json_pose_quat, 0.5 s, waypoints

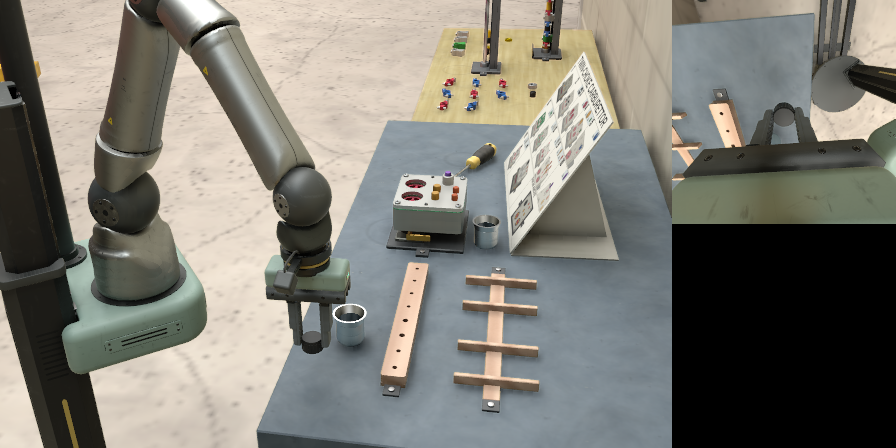R 209 -370 72, 0 0 -100, -80 60 0, 30. Base. Camera -150 -1234 746, 37 80 -47, 90 -44 -4
{"arm": {"position": [0.209, -0.370, 0.072], "rotation": [0.002, -0.447, 0.894, -0.002], "gripper": 0.030}, "base": [0.000, 0.000, 0.000]}

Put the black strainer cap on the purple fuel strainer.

{"arm": {"position": [0.358, -0.264, 0.101], "rotation": [0.001, -0.593, 0.805, 0.000], "gripper": 0.024}}
